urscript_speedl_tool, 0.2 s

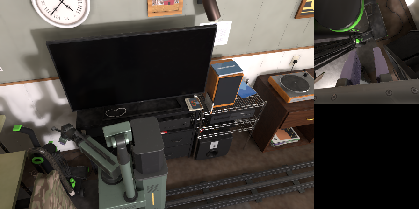R -722 1439 1029, -42 91 5, 13 0 99, 26. Base. Camera 2133, 0 71 70, 100 0 0

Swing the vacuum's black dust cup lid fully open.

speedl(in_tool([-0.042, 0.000, 0.086, 0.00, 0.09, 0.00]), a=5)
rq_move(184)
set_base([0.000, 0.000, 0.00])
